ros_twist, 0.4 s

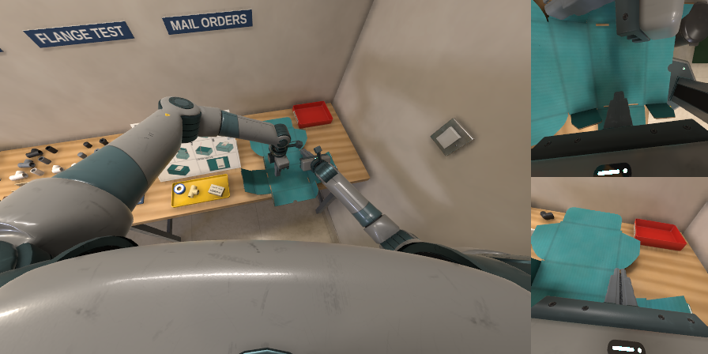R 664 -188 63, 80 20 -56, 23 -97 0, 2. L 537 -51 55, -8 -3 -100, -94 -34 8, 0. Base. Head 1 63. Camera 119 0 832, 45 1 -89, 2 -100 0

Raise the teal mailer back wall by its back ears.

right_twist: {linear: {x: 0.000, y: 0.000, z: 0.000}, angular: {x: 0.00, y: 0.00, z: 0.00}}
right_gripper: {position: 0.000}
left_twist: {linear: {x: -0.001, y: -0.002, z: -0.081}, angular: {x: -0.01, y: 0.00, z: -0.13}}
left_gripper: {position: 0.000}
cmd_vel: {linear: {x: 0.000, y: 0.000}, angular: {z: 0.000}}
head: {pan: 0.00, tilt: 0.00}
